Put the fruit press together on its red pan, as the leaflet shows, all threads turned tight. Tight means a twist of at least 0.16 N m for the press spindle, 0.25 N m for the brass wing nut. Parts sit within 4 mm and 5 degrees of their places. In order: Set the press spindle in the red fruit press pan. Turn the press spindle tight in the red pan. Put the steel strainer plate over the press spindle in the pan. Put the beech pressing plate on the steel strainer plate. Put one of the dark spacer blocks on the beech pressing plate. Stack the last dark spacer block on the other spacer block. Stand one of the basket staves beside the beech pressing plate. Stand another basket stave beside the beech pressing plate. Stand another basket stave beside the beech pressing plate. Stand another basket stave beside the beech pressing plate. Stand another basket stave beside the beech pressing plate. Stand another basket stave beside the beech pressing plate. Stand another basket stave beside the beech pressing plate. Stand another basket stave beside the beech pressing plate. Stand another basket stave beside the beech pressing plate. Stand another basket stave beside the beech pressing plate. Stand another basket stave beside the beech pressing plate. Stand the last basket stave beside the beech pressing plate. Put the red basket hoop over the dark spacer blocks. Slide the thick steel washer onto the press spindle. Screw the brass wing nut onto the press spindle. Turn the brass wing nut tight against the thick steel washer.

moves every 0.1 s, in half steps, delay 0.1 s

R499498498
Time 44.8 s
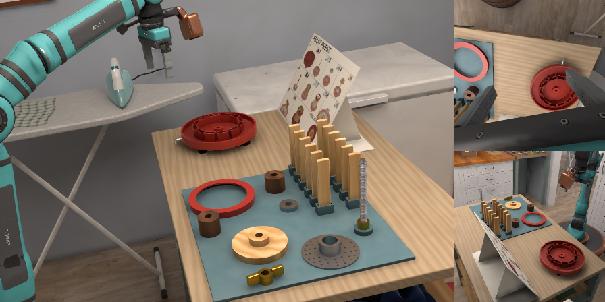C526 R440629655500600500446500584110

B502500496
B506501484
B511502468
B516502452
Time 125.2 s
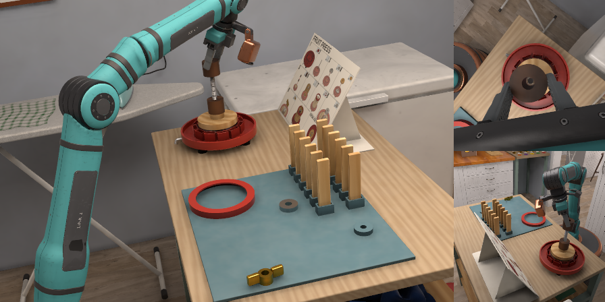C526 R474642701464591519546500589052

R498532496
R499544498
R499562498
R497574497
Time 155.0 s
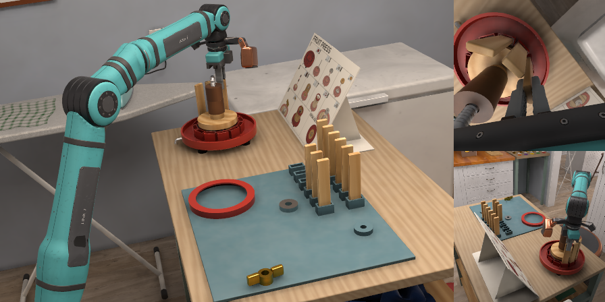C526 R480668719500600500532500595010

hold
hold
hold
R497498497500500500510
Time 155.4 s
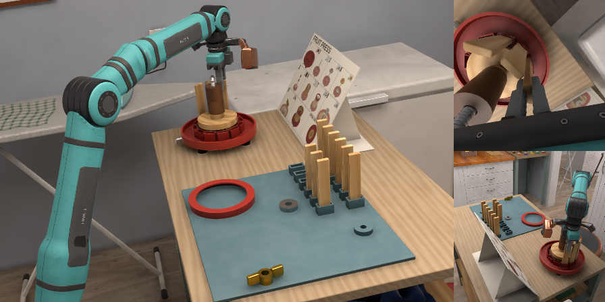C526 R480668719500600500532500595010

R497498497500500500505
hold
hold
R499486498
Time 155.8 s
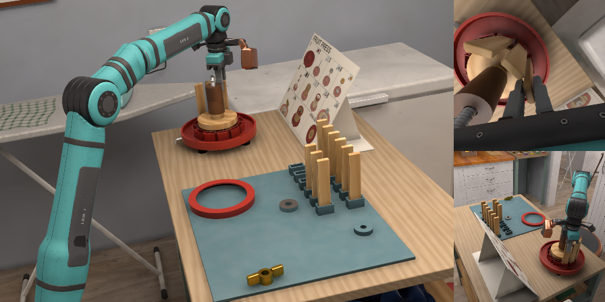C526 R480668719500600499532501595015

R499470498
R499448498
R500426496
R508422483
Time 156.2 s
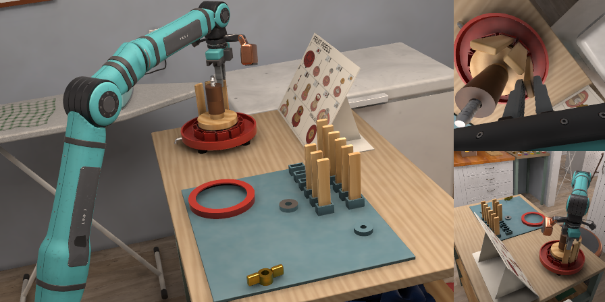C526 R480664719500600500532500595015

R522432465502496499500
R541456437502492499500
R560478407500486500500
R575494385500482500503
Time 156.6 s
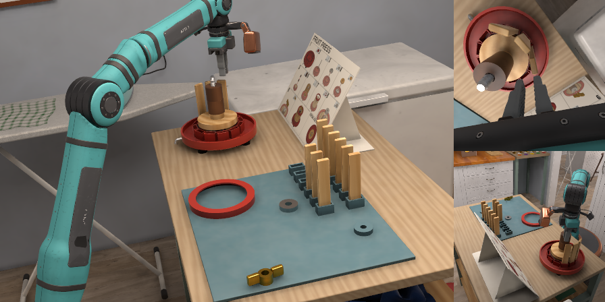C526 R484654714500600500529500596015

R585504373500480500500
R589506367500480500500
R591506366499480498500
R593506365499480498500
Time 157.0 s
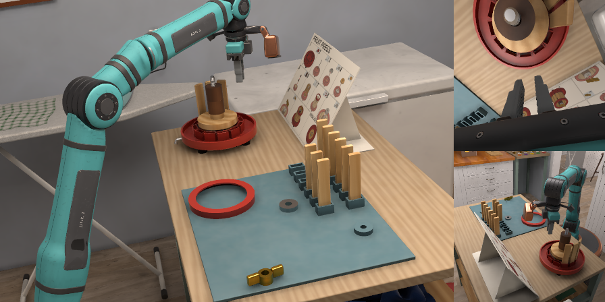C526 R498655694500600500519500598018

R591506366499480498500
R593508365500480500504
R593508365500480500500
R592508363499480498500
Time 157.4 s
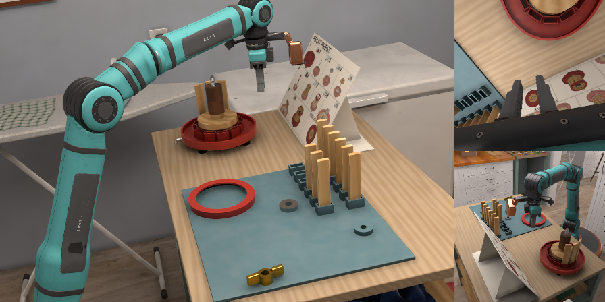C526 R513657673500600500507500600022

R590506364499482498500
R590506364499482498500
R591506366500482500500
R593508365500480500504
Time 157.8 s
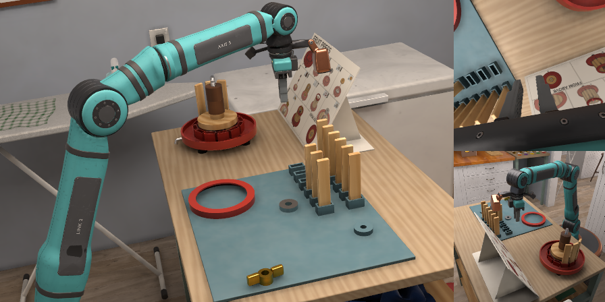C526 R528658651500600500497500600022

R593508365499480498500
R588508369499480498504
R581508379499480498500
R567510398500484500500
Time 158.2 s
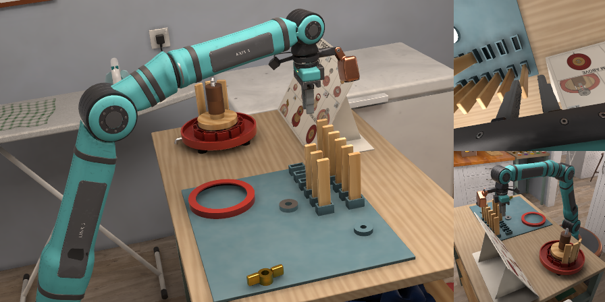C526 R543660630500600500486500599027

R550512422
R531510450499494498500
R515506474499498498500
hold
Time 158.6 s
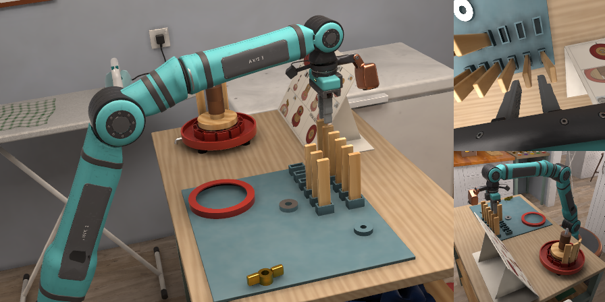C526 R551662619500600501480499598027

hold
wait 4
R498498501
hold
hold
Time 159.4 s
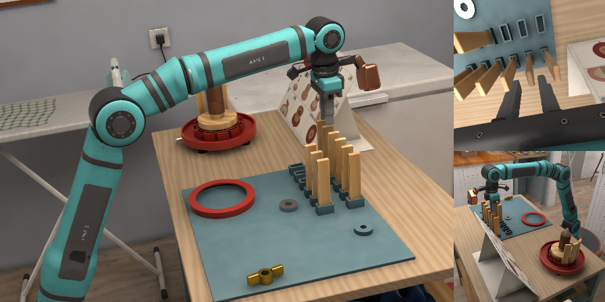C526 R551662618500600500480500598027

hold
hold
R497508499
R497522499500500500497
R497540499
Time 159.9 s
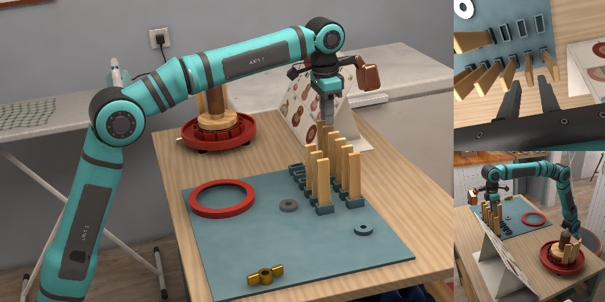C526 R551663618500600500480500598026

R499552498
R499552498
R499542498
R497526499
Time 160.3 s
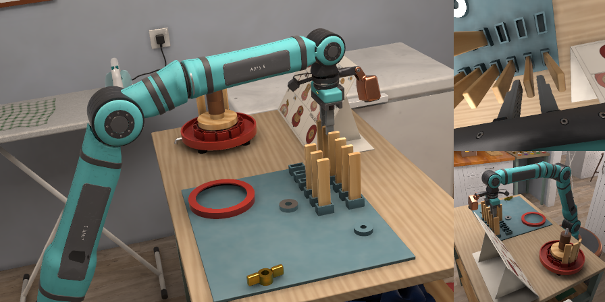C526 R551671618500600500480500598024

R497512499500500500476
hold
hold
hold
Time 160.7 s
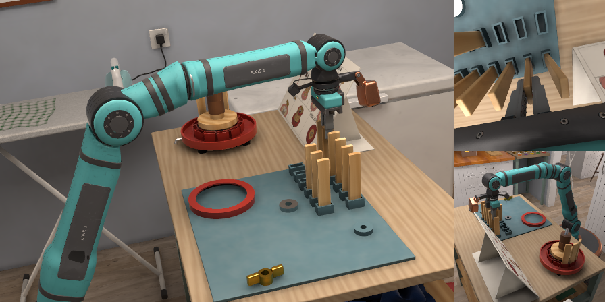C526 R551674618500600500480500598010

R499494498
R499480498
R497460499
R495436498
R486422502
R461426510500494500500
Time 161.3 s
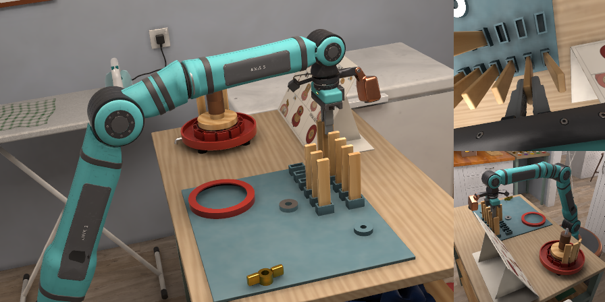C526 R551671618500600500480500598010

R431440523500486500500
R396460538500476500500
R369472549500468500500
R354482560502464499500
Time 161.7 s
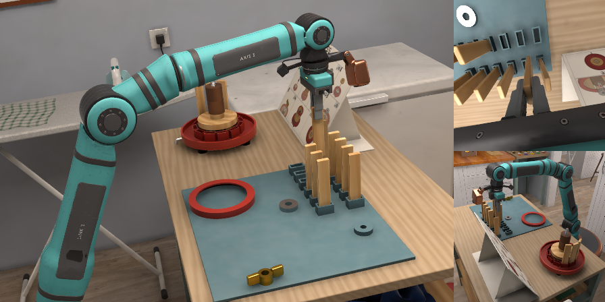C526 R543659621500600500474500597010

R350484566502464499500
R352486572503464501500
R355486577501464502500
R358486584501462502500
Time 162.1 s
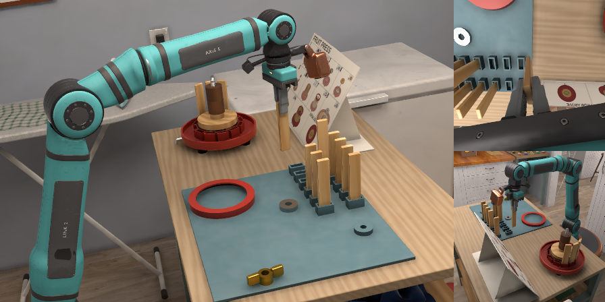C526 R523657630501600500458500591010

R363486591500462500500
R366484598500464500500
R372486602501464502500
R377484609501464502500
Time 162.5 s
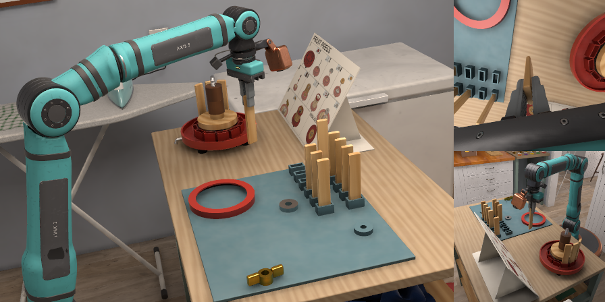C526 R498655646501600500438501578010

R381486614501464502500
R386486620503462501500
R390486625503464501500
R397488631503462501500
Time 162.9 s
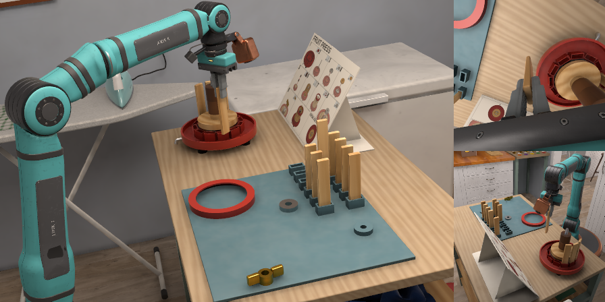C526 R479653664500600499423501564010

R401490635501464502500
R409492639501462502500
R415496636501464502500
R429504624501468502500
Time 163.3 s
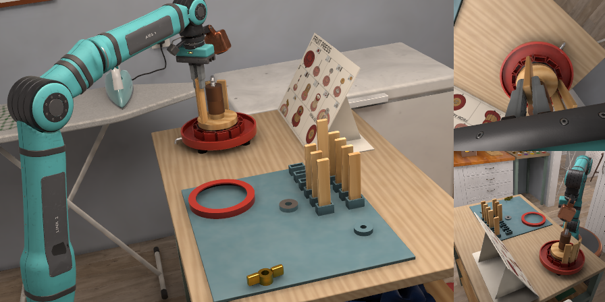C526 R463652685500600500412500547010

R442514603503476501500
R465526571503486501500
R488536544
R511534526500498500500
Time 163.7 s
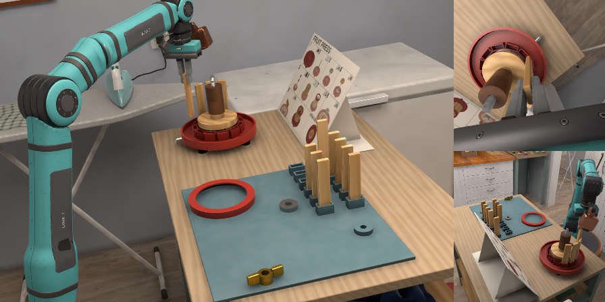C526 R453654703500600500405500533010

R523526518
R521516513
R511506506
hold
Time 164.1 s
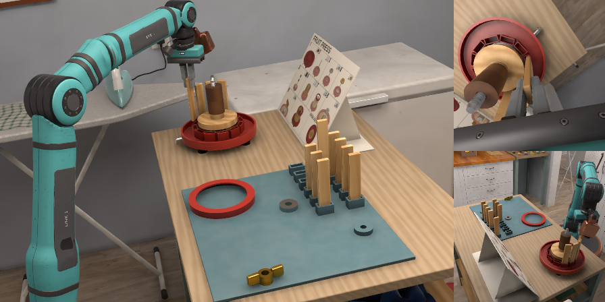C526 R455659707499600500405500532010

hold
hold
hold
R499502498
R499508498
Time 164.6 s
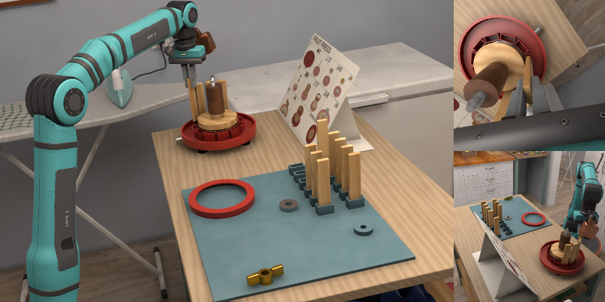C526 R456660708500600500405500532010

R499514498
R498518496
R497522497
R497526497
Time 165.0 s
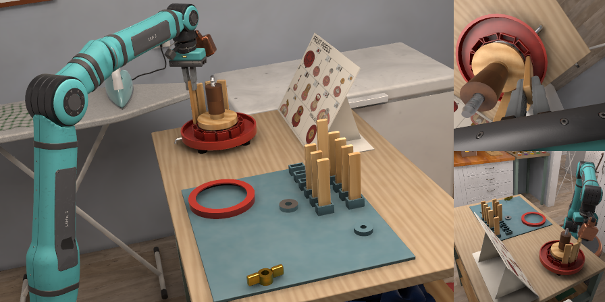C526 R456662707500600500405500532010

R497532499
R497528499
R499520498
hold
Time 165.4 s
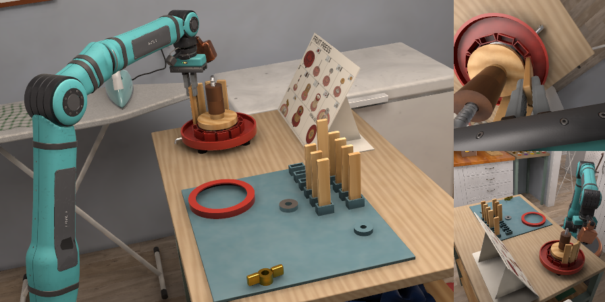C526 R456667708500600500405500532010

hold
hold
R497498497502500499500
hold
hold
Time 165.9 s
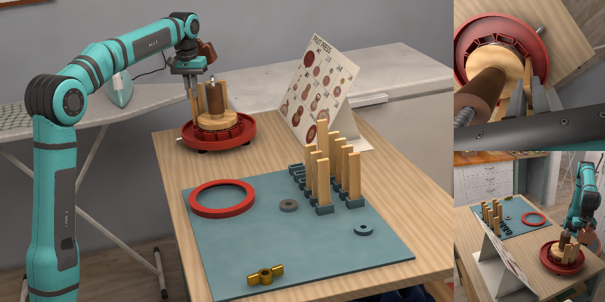C526 R456668707500600500405500532010

R497496499
R499496498500500500510
R499496498500500500505
hold
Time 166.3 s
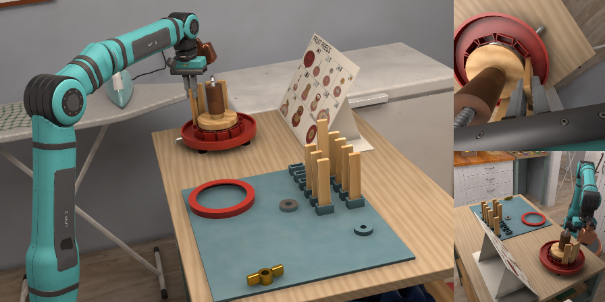C526 R456668707500600500405500532016

hold
R497488499
R497472499
R497450499
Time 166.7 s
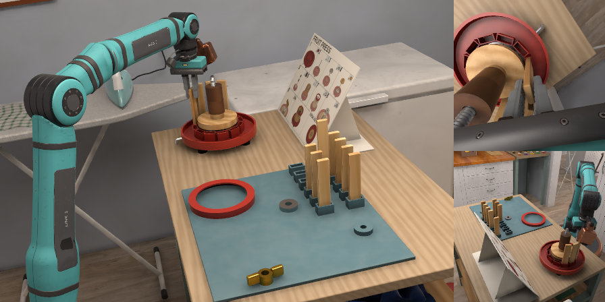C526 R456668707500600500405500532015

R498432496
R507428486500502500500
R520436470502506499500
R541456443504514498500
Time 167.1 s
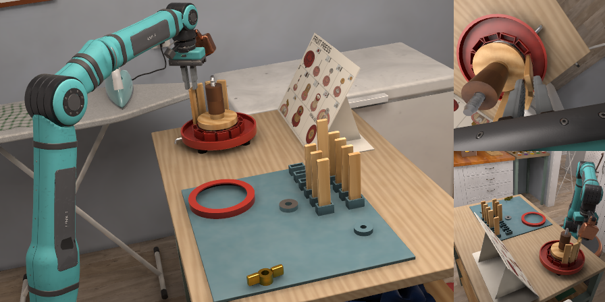C526 R456660707500600500405500532015

R562474417506524498500
R584488395507534497503
R597498385509538496500
R603502380508540494500
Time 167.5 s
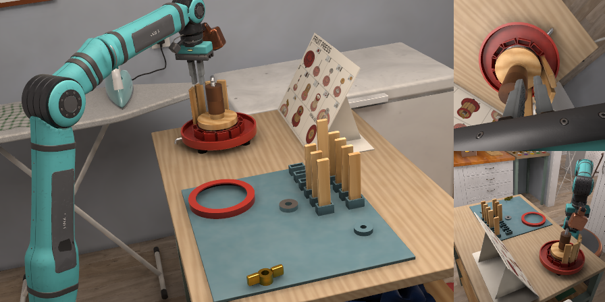C526 R465654697501600503409500542018

R608506380508540494500
R611506383508540492500
R615508386508540492500
R618508389507540491504
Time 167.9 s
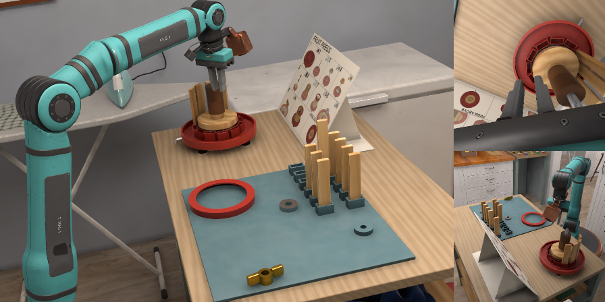C526 R482655678504600507421499561018

R621510390507540491500
R624508393505540491505
R627508396505538491500
R632508401504538490500
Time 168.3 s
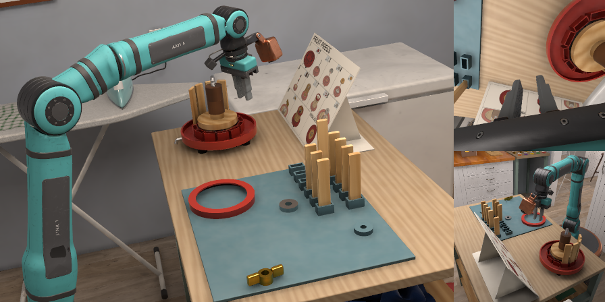C526 R501657661510599510436499577023

R635508403504538490500
R637508407502538490500
R640508410502540490503
R636508416502538490500
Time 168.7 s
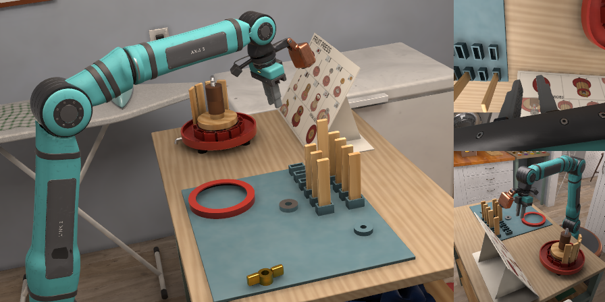C526 R522659645517598510454499589023

R626508423502536490500
R605506436502530490500
R580504453501524491500
R552502469
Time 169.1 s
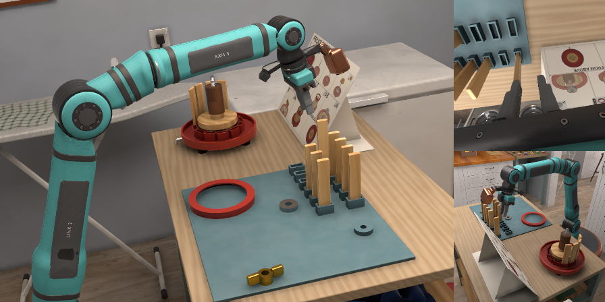C526 R541660634522597507471499596026

R528498484
R511498491499504498500
hold
R499498498
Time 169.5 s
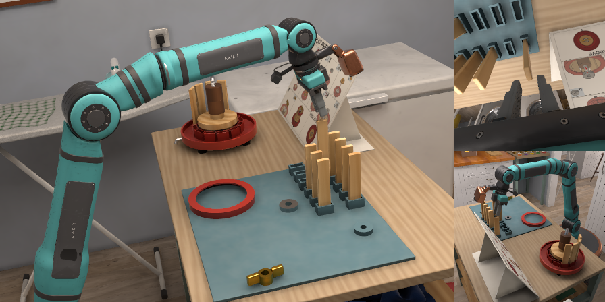C526 R550661629525597506479500598026

hold
R497498499
R497510499
R497526499
R497546499
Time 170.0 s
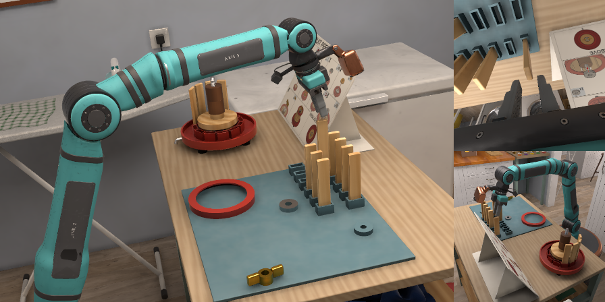C526 R550661629526597505480500598026

R499558498500500500497
R499556498500500500497
R497546499
R497528497
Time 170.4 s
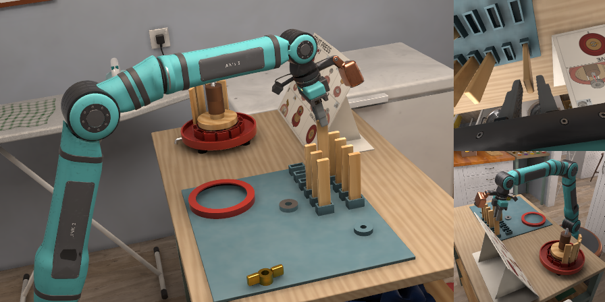C526 R550670629525597505480500598023

R497512499502500499477
hold
R499500498
hold
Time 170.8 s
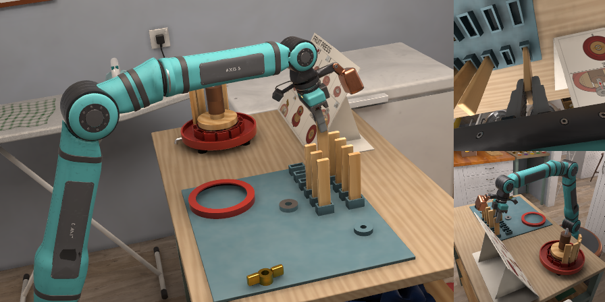C526 R550673629526597505480500598010

R499498498
R499482498
R497464499
R496438500
R493424505
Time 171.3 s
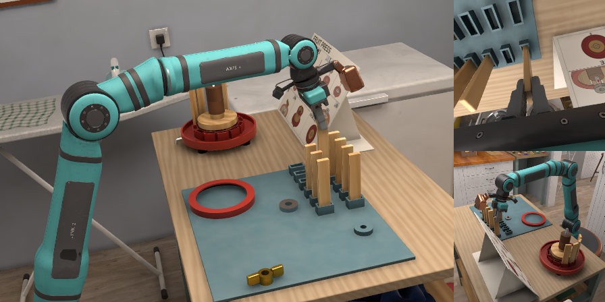C526 R550671630525597506480500598010

R482428523500506500500
R468442546500514500500
R444464578500528500500
R426478603500538500500
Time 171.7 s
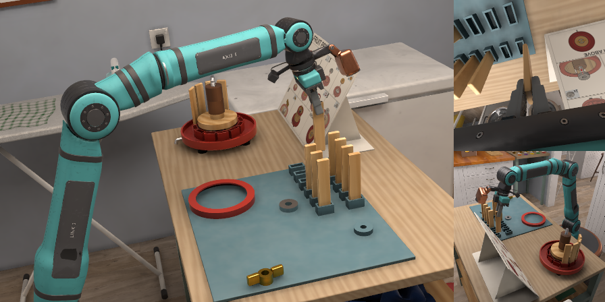C526 R547660634526597505484500599010

R416488620500546500500
R411492627500548500500
R410494630500548500500
R408494631500548500500
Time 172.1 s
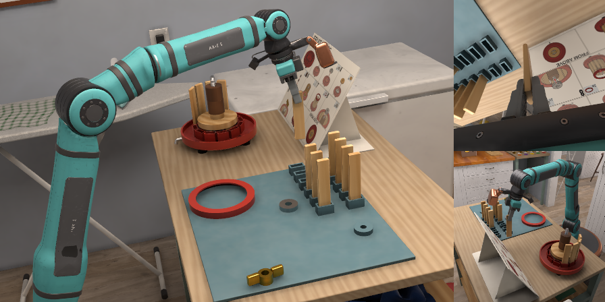C526 R534658653526596498509500600010

R408494631500548500500
R408494631501548502500
R408494631501546502500
R408494631501546502500
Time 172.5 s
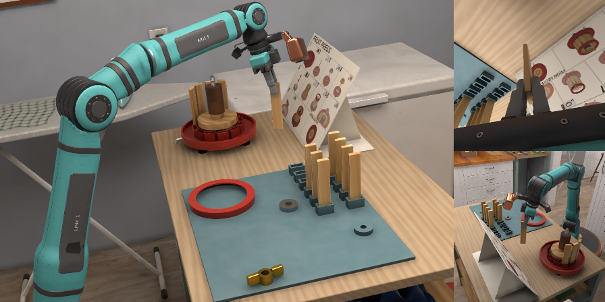C526 R521658671525596491532500595010

R408496631500546500500
R408494631500546500500
R409494628500546500500
R414494619501544502500
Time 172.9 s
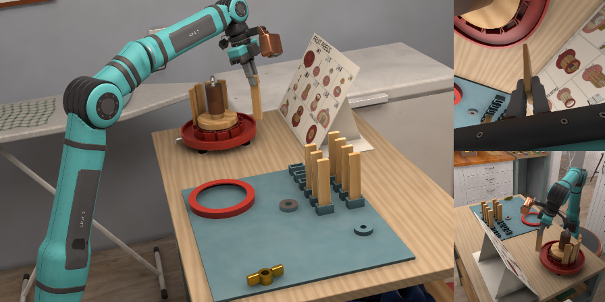C526 R505658695522596485558500582010

R424498597501538502500
R435502573501528502500
R444506543500518500500
R456508523
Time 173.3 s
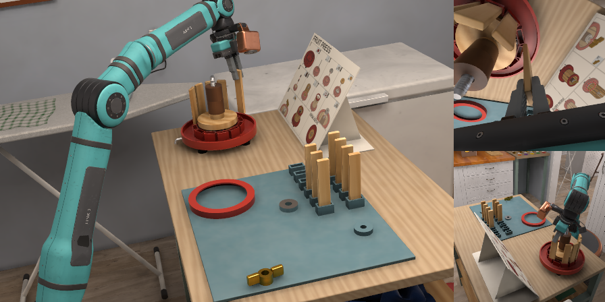C526 R493658711518596481573500568010

R469506509
R483502501
hold
hold
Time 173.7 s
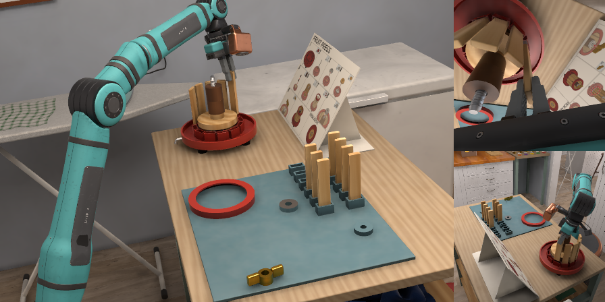C526 R489659714518596480575500566010

hold
R497502499
R497508499
R497514499
R498516496
